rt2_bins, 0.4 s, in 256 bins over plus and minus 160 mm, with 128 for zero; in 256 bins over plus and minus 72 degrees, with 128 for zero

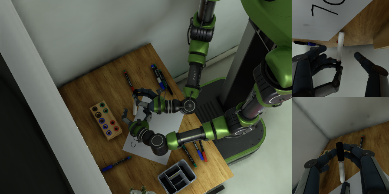R 442 -114 106, 54 -80 -25, -80 -40 -45, 11, tips 0 -15 144, 12 13 146, -12 14 146. L 473 -59 65, -22 -84 -49, 94 -31 12, 69, tips 0 44 146, 12 -42 147, -12 -43 147. Base. Camera 680 572 1962, -14 -33 -93, -91 40 -1

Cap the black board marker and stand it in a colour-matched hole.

0 130 130 131 124 131 128 254 128 128 128 128 128 128 128 128 128 160 138 162 128 128 128 114 128 128 128 128 128 128 128 128 128 128 128 128
